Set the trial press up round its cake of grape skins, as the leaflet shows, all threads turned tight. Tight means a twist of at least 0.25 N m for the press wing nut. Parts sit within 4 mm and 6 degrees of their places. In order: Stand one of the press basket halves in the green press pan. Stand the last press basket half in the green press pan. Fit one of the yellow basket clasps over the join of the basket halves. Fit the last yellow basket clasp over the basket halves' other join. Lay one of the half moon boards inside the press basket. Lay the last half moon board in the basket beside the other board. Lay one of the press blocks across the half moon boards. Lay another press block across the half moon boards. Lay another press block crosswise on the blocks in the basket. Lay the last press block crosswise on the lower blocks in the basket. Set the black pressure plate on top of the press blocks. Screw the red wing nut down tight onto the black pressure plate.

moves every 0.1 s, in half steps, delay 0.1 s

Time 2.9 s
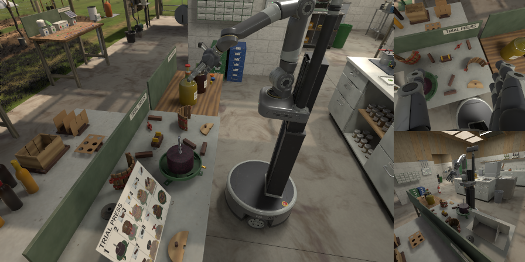C537 R502628560444579525544503590152t500408676i530590678m500590678r470590678e632541566

hold
B500500502
B501500507
B503500514
B504500522
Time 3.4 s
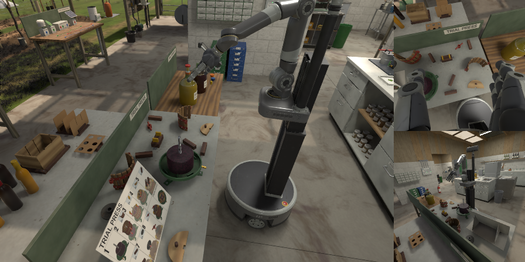C537 R502628558443579524543503590152t500408676i530590678m500590678r470590678e632541566

B505500529
R501500498 B507500535
B508500541
B509500547
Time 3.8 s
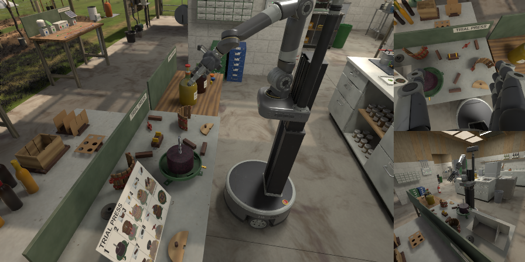C537 R501628545441579518534503594152t500408676i530590678m500590678r470590678e629541565

B510500553
R501500498 B511501558
B511501563
B512501567
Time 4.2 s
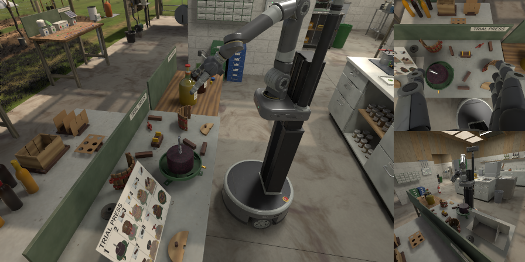C537 R501628522439579508518503598152t500408676i530590678m500590678r470590678e625541563

B513501570
B514501574
R500500500 B515501577
B515501580
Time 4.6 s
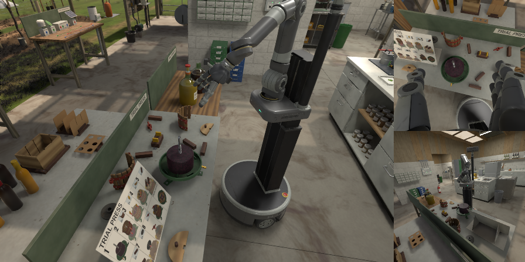C537 R508628492439579495496503600152t500408676i530590678m500590678r470590678e620541560

B515501582
B516501583
B516501583
B516501583
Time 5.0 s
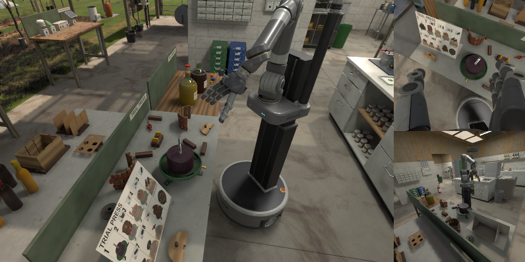C537 R524628461442579480471503596152t500408676i530590678m500590678r470590678e614541554

B515501582
B515501581
B515501579
B514501576
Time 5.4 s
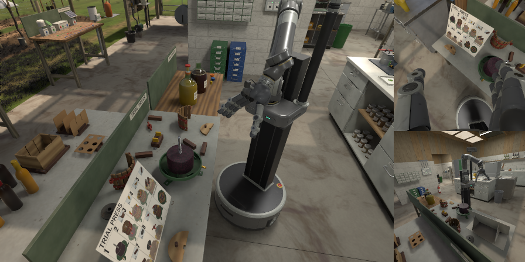C537 R546628434449579466448503585152t500408676i530590678m500590678r470590678e611541548

B513501574
R502498501 B513501570
B513501565
R498500499 B512501561
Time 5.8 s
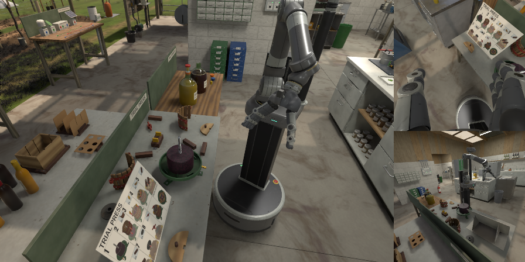C537 R572628417458579455430503572152t500408676i530590678m500590678r470590678e609541541

B511501556
B509501551
B508501544
B507501538
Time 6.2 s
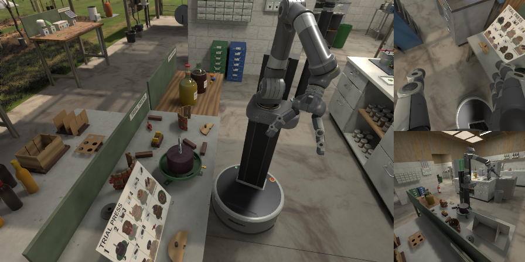C537 R593628407466579449419503559152t500408676i530590678m500590678r470590678e609541536

R497500501 B506501532
B505501526
B504501519
B502501512
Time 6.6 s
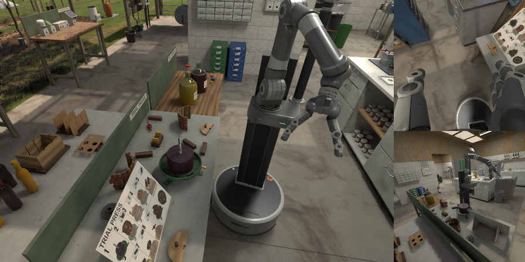C537 R605628403471579446414503551152t500408676i530590678m500590678r470590678e609541533

R498500499
B505501501
B515501500
B527500498
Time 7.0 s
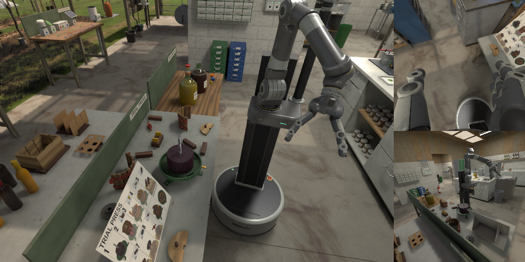C537 R607628402472579445413503549152t500408676i530590678m500590678r470590678e609541532

B537500495
R497502497 B546500496
B553500497
B559500497
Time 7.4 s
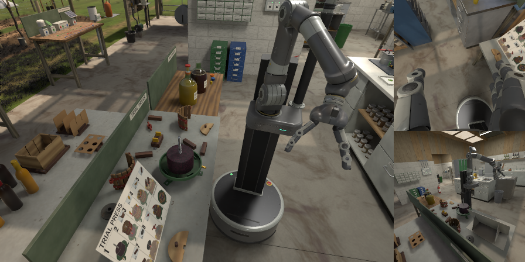C537 R601628385472579445413503549152t500408676i530590678m500590678r470590678e604541517

B563500497
B565500497
B565500497
B562499498
